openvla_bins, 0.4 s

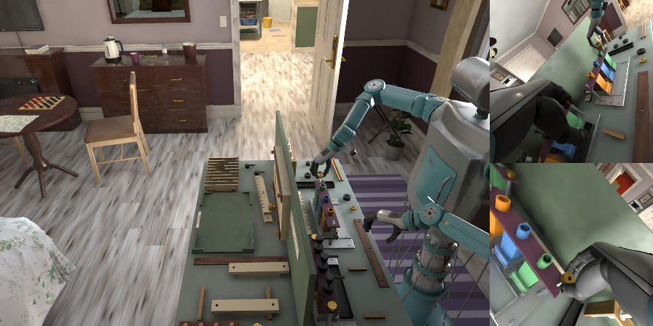R 355 57 1568, 2 84 54, -97 16 -20, 20, tips 15 28 124, 21 64 125, 4 62 125. L 463 244 1157, -14 75 65, 75 51 -42, 58, tips 15 -10 124, 22 -83 126, 4 -83 125. Base. Camera 1050, -2 -84 -54

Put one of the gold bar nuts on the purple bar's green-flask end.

131 131 131 129 114 148 14 128 128 128 128 128 128 128 128 128 128 128 128 128 128 128 156 128 128 128 128 128 128 128 128 128 128 128 128
